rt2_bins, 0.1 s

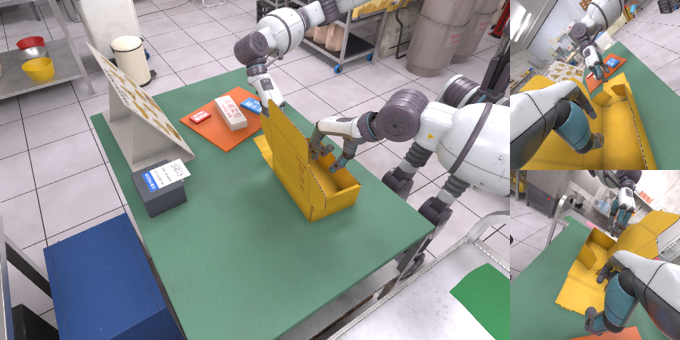R 589 -298 53, 3 11 -99, 19 98 11, 38, tips 23 18 143, 22 98 145, 9 55 93. L 610 -27 134, 20 -6 -98, -23 97 -11, 21, tips 21 -29 153, 22 -86 155, 9 -54 93. Base. Camera 1068 398 731, -35 -60 -72, -86 52 -1

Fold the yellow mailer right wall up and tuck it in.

0 128 128 127 128 128 128 174 128 128 128 128 128 128 128 128 128 128 128 128 128 128 128 210 128 128 128 128 128 128 128 128 128 128 128 128
